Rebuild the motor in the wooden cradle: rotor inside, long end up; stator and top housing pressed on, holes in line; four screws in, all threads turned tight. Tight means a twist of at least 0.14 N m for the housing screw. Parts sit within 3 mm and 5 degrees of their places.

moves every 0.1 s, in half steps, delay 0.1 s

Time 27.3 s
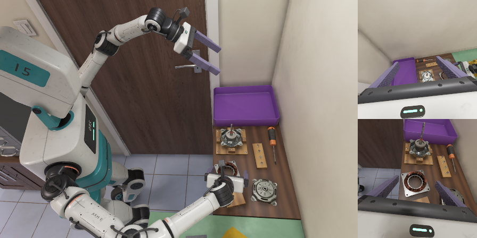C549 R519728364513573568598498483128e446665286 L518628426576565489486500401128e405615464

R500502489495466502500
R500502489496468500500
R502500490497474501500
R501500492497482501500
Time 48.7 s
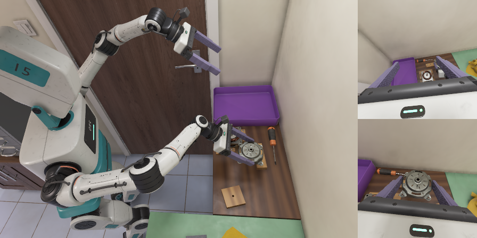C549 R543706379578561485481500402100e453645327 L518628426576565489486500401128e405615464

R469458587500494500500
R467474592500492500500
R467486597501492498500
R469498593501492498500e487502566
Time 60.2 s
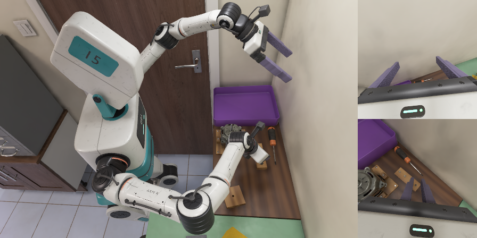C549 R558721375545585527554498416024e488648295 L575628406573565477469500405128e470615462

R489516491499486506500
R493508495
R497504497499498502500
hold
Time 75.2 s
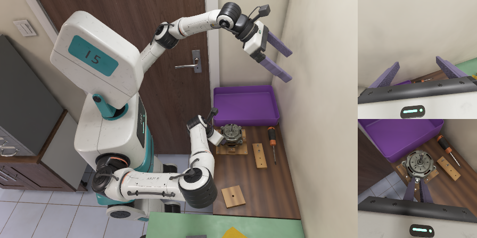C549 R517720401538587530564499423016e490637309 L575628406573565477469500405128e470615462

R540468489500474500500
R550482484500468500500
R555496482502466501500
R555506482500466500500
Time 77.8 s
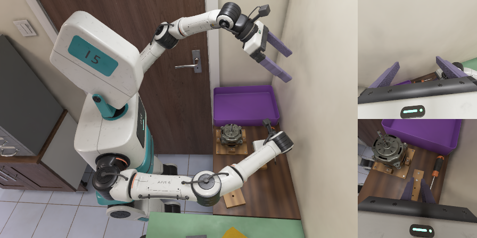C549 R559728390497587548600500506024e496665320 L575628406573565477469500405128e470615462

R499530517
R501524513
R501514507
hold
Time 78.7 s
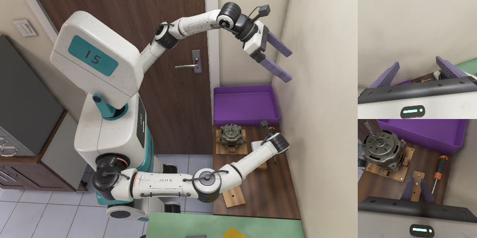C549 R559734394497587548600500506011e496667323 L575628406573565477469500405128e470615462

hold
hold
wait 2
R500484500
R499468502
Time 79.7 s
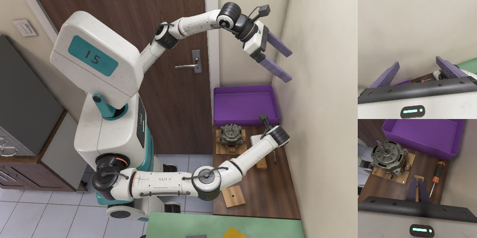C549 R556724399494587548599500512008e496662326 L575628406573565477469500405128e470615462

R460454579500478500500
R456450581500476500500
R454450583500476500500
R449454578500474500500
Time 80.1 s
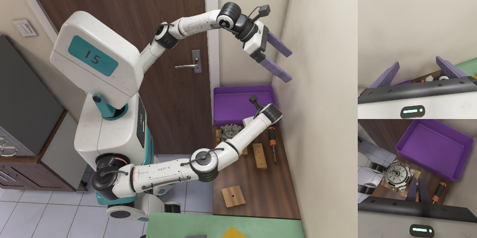C549 R546713416486588546596500529008e495657340 L575628406573565477469500405128e470615462

R438466565500470500500
R424478550502466501500
R419496526502464501500
R419510507500468500500e506496470
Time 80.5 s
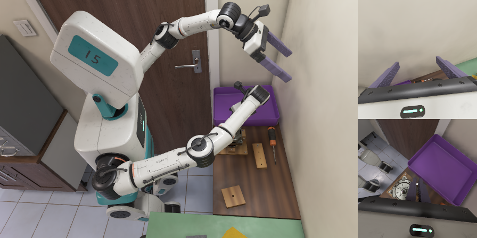C549 R530708427475588541586500552008e494655346 L575628406573565477469500405128e470615462

R434520496500476500500
R454526491501484503500
R473530491501490503500
R486528492
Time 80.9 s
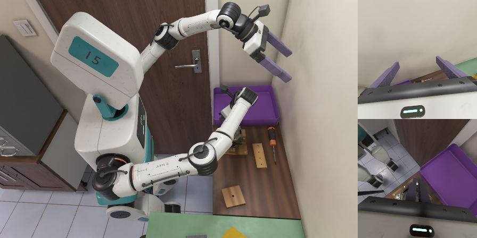C549 R519714425470587538578500563008e495657339 L575628406573565477469500405128e470615462

R493518495
R499508497
hold
hold
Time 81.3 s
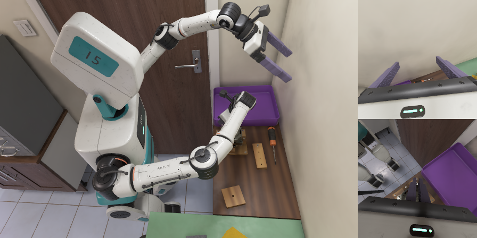C549 R518716425469587538578500563008e496658338 L575628406573565477469500405128e470615462

hold
R500500500
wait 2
R500502500
R501506498
R500510496
R501512498
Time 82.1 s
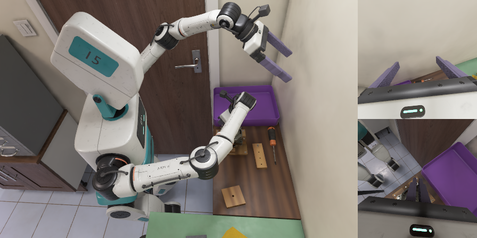C549 R519717424469587538578500563008e496658337 L575628406573565477469500405128e470615462

R500510500
R499510502
R500516500
R500500500
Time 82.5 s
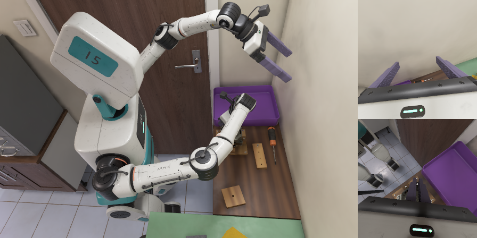C549 R519718424470587538578499563008e496659337 L574628406573564477469500405128e470615462

hold
hold
hold
hold
hold
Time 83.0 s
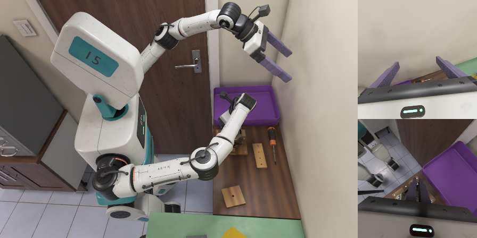C549 R519718424469587538578500563008e496659337 L575628406573565477469500405128e470615462

hold
R499502502
hold
R500504500
hold
hold
hold
R500506500
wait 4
R503506499
R501506498
R499506497
hold
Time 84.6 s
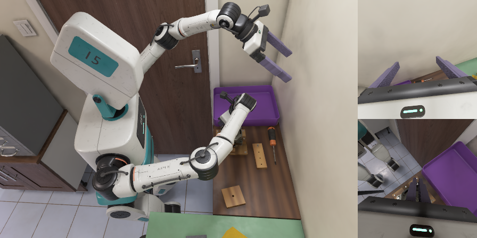C549 R519718424469587538578500563008e496659337 L574628406573565477469500405128e470615462

R498506499
R497506501
hold
hold
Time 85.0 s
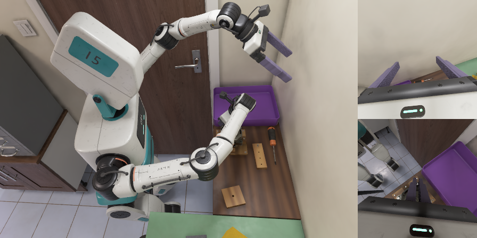C549 R519718424470587538578499563008e496659337 L575628406573565477469500405128e470615462

R498506504
R500506504
R501506503
R504506500
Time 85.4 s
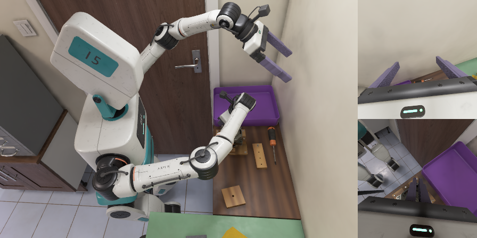C549 R518718425469587538578500563008e496659338 L574628406573565477469500405128e470615462

R505506498
R506506496
R505506493
R506506492
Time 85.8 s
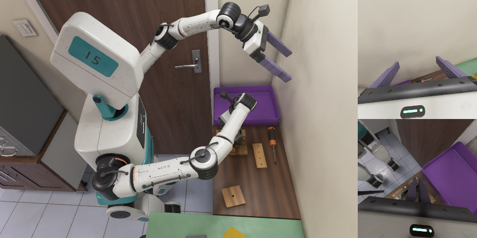C549 R519718425469587538578500563008e496659338 L574628406573565477469500405128e470615462

R504508491
R501508492
R496506494
R494508498
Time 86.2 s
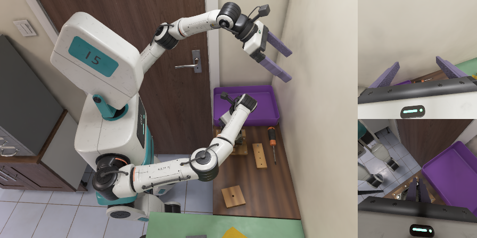C549 R519718424470587539578499563008e496659336 L575628406573565477469500405128e470615462

R494508499
R493506501
R492506503
R491506505
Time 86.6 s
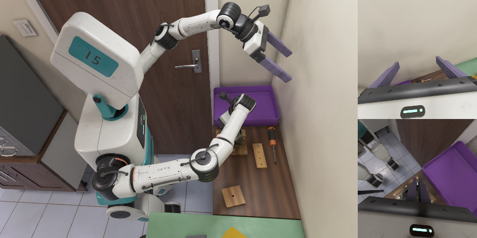C549 R518718424470587538578499563008e496659336 L575628406573565477469500405128e470615462

R494506504
R498506504
R500506504
R499506506
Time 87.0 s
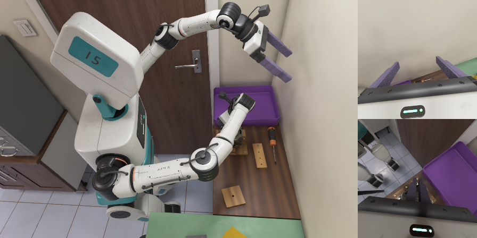C549 R518718424469587538578500563008e496659337 L574628406573565477469500405128e470615462

R502506505
R502506505
R503506503
R506506501
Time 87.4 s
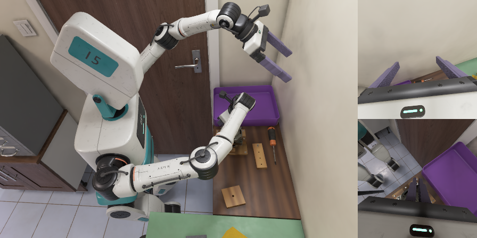C549 R518719425469588538578500563008e496659338 L575628406573565477469500405128e470615462

R500502500
R496502500
R497504501
R500504500
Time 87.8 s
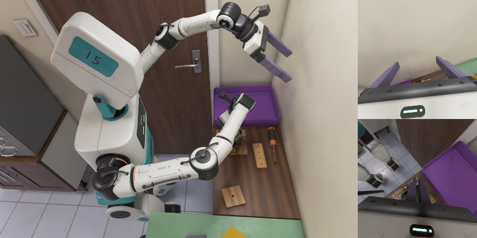C549 R518719425470587538578500563008e496659338 L575628406573565477469500405128e470615462

R500506500498500499500
R500506500
R500506500
R500506500
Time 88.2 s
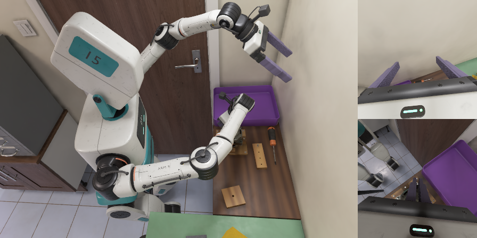C549 R518720425470588537578500563008e496660338 L575628406573565477469500405128e470615462

R500506500
R500506500
R500506500
R500504500
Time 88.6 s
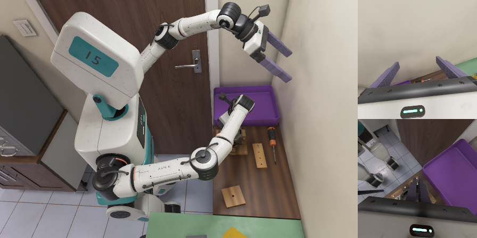C549 R518722425470588537578500563008e496661338 L575628406573565477469500405128e470615462

R500504500
R500506500
R500506500
R500506500
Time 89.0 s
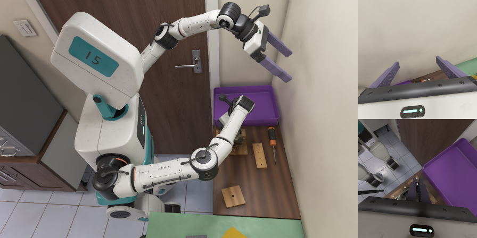C549 R518723425470588537578500563008e496661338 L575628406573565477469500405128e470615462

R500506500
R500506500498500499500
R499504502
R500506500
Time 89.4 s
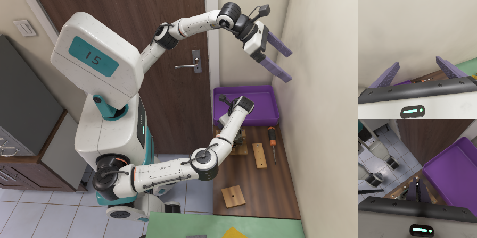C549 R518724425470588536578500563008e496661339 L575628406573565477469500405128e470615462

R500508500
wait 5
R500506500
R500500500
hold
hold
hold
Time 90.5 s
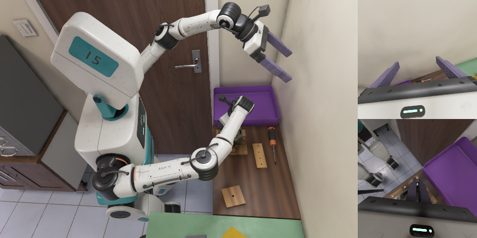C549 R518724425470588536578500563008e496661339 L575628406573565477469500405128e470615462

hold
R500500500500500500510
R500500500500500500508
hold
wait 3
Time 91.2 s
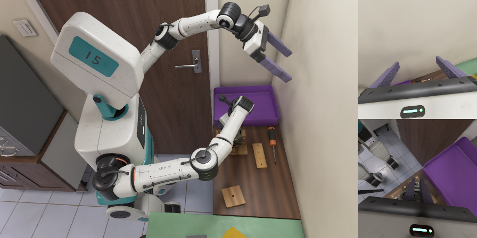C549 R518724425470588536578500563016e496661338 L575628406573565477469500405128e470615462

R502494501
R502476501
R510458502500504500508
R529450508500514500500
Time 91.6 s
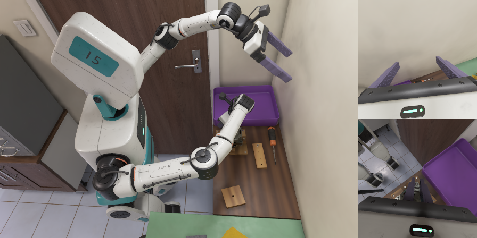C549 R519719425471588537578500562016e496659339 L575628406573565477469500405128e470615462

R548454510500524500500
R562462503502530501500
R569474486502534501500
R568490464502536501500
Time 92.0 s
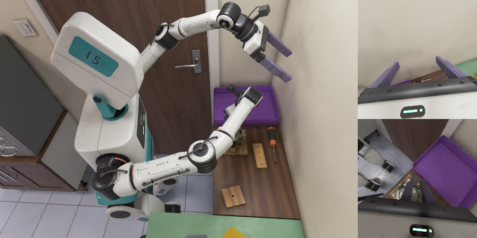C549 R532710425479588543590500544024e495655342 L575628406573565477470500405128e470615462

R566506443501536498500
R563518429501536498500
R561526424502532501500
R558534420502528501500
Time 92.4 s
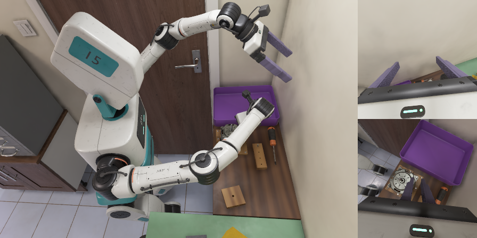C549 R546713411491587548598500519024e496657329 L575628406573565477469500405128e470615462

R555542423500522500500
R549548432500512500500
R540546443
R526534459500502500500
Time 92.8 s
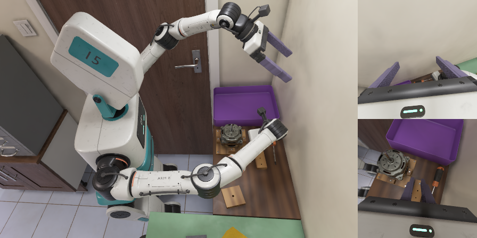C549 R557723397496587549600500508024e496662324 L575628406573565477469500405128e470615462

R515522476
R507510488
hold
hold
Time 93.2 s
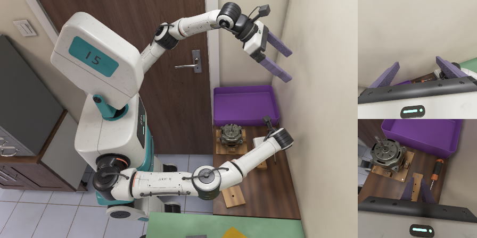C549 R559726393496587549600500507024e496664324 L575628406573565477469500405128e470615462

R502500501
hold
hold
hold
R499514506
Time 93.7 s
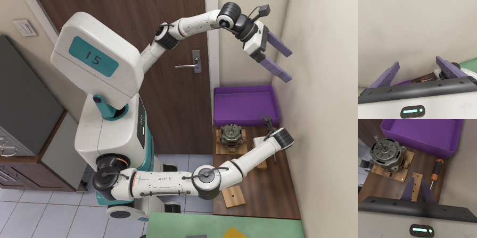C549 R560726393496587549600500507024e496664324 L575628406573565477469500405128e470615462

R500528515498500499500
R498534519
R499532517
R500528515
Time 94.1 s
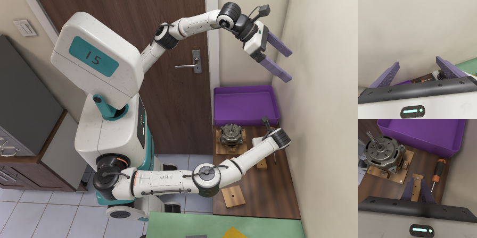C549 R559733397496588548600500507024e496667328 L575628406573565477469500405128e470615462

R499524513
R499512506
R501504503
hold
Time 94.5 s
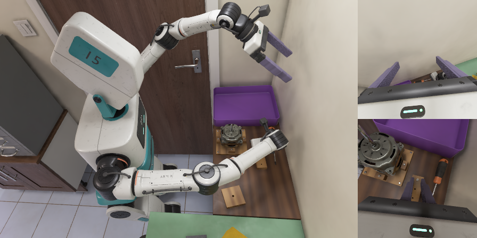C549 R559736398496588548600500507024e496669330 L575628406573565477469500405128e470615462

R499500502500500500476
hold
hold
hold
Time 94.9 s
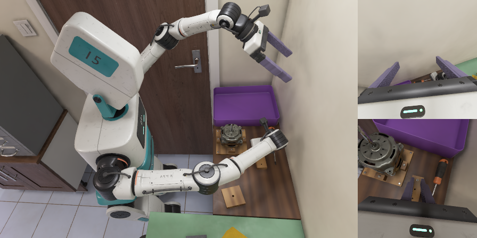C549 R559736399496588548600500507008e496669330 L575628406573565477469500405128e470615462

hold
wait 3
R500484500
R498470499
R494464499500494500500
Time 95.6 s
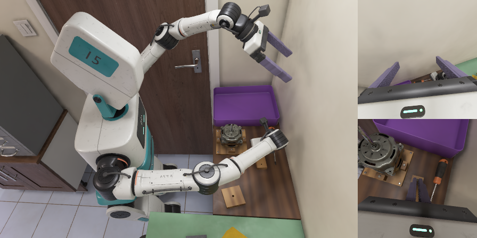C549 R559734399497588548600500507008e496667329 L575628406573565477469500405128e470615462

R487466501500486500500
R475470502500478500500
R466472503500472500500
R460472502500468500500
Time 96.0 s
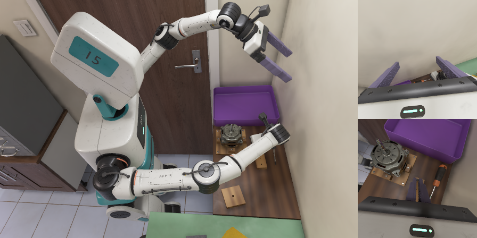C549 R555726399491588547598499520008e496664329 L575628406573565477469500405128e470615462

R458472502500464500500
R458470502500464500500
R460472502499464502500
R460476502499466502500
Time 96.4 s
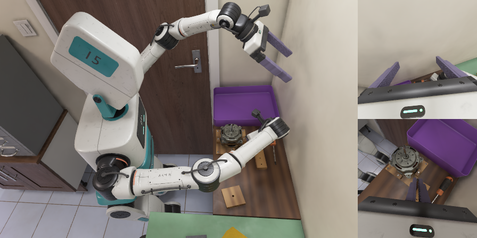C549 R546720399479588543589499545008e496661331 L575628406573565477469500405128e470615462

R462482501500468500500
R474494500500478500500
R485506500499488502500
R493510501499494502500
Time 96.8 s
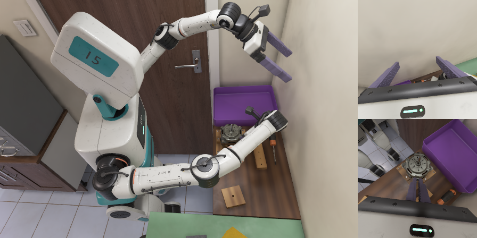C549 R540717399471588538579499562008e496660332 L575628406573565477469500405128e470615462

hold
hold
hold
hold
hold
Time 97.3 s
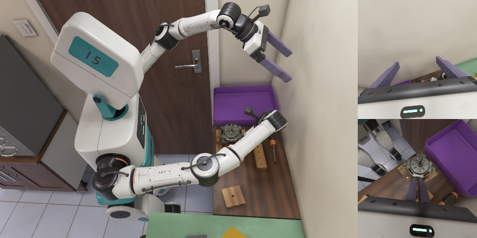C549 R539718399470588537578500563008e496661333 L575628406573565477469500405128e470615462

hold
R500502500
R502508501501498498500
R501510503
R499510502
R500510500
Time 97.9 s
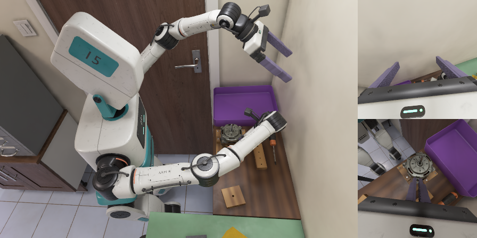C549 R539720399470588537577499564008e496661333 L575628406573565477469500405128e470615462

R501512498
R500512500
R500510500
R500510500
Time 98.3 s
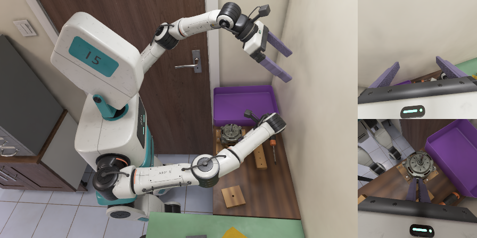C549 R539722399470588537577499564008e496663333 L575628406573565477469500405128e470615462

R500510500
R500508500
hold
hold
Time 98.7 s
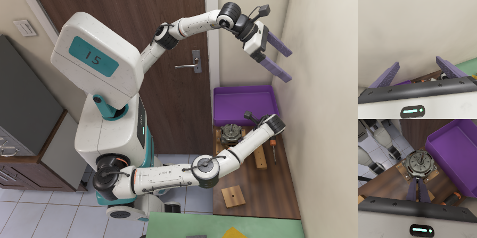C549 R539724399470588537577499564008e496664333 L575628406573565477469500405128e470615462

hold
R500500500500500500510
R500500500500500500508
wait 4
R500490500
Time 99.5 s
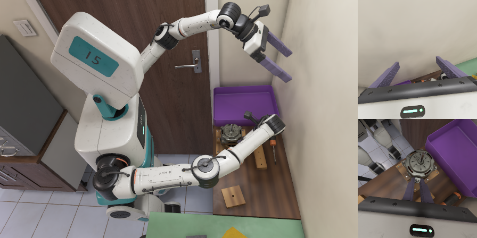C549 R539724399470588537577499564018e496664333 L575628406573565477469500405128e470615462

R503472499501502503500
R512466497504508502523
R524478495508518497500
R534496491511526496500e502498451
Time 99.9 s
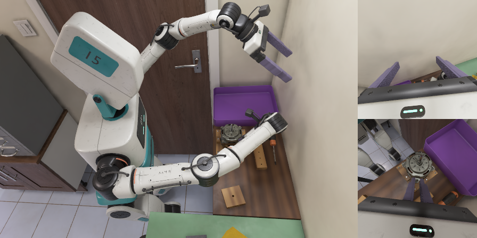C549 R541719399472587540580498560016e496661330 L575628406573565477469500405128e470615462

R540506489513530495500
R544508488516530494500
R544508488516530494500
R544508488516532494500
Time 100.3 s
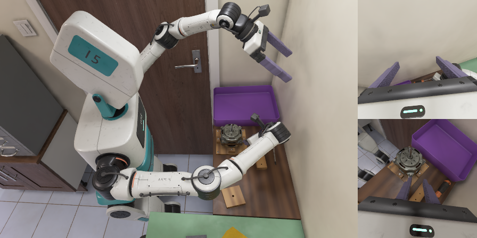C549 R550720397486583554591490540039e496664319 L575628406573565477470500405128e470615462

R544510488516532494500
R545508487514532493500
R545508487514532493500
R545508487516532494500
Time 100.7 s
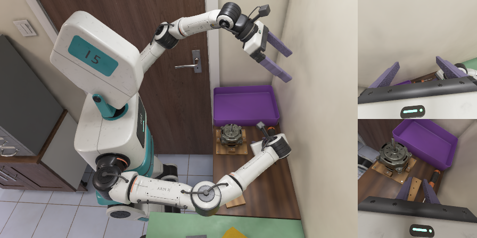C549 R560722394504577564597482515039e494668309 L575628406573565477469500405128e470615462

R545512487516530494500
R548518494514528493500
R549528508511526494500
R540532519509520495500
